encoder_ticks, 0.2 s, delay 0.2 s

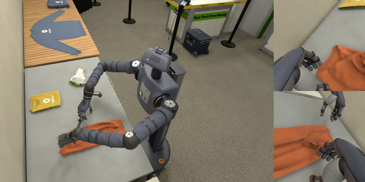R joints 63 48 -67 111 67 -63 24, 514 -110 912, -10 9 -99, 78 62 -2, 50, tips 15 14 124, 21 79 125, 4 79 125, -12 80 121, -28 82 110. L joints 93 24 -107 67 99 -39 14, 680 62 911, -10 -13 -99, -86 51 2, 45, tips 15 -17 124, 21 -77 125, 4 -77 125, -12 -77 122, -28 -79 109. Torso joints 667. Base. Camera 624 785 2026, -35 -63 -69, -91 42 8
2766,2589,1282,3310,2811,1336,2323,50,15,14,124,21,79,125,4,79,125,-12,80,121,-28,82,110,3103,2318,825,2814,3180,1604,2212,45,15,-17,124,21,-77,125,4,-77,125,-12,-77,122,-28,-79,109,667,0,0,2048

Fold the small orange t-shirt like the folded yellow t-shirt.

2794,2488,1289,3141,2768,1315,2386,50,15,14,124,21,79,125,4,79,125,-12,80,122,-28,81,110,3110,2299,799,2784,3142,1606,2331,45,15,-17,124,21,-77,125,4,-77,125,-12,-78,122,-28,-80,109,667,0,0,2048
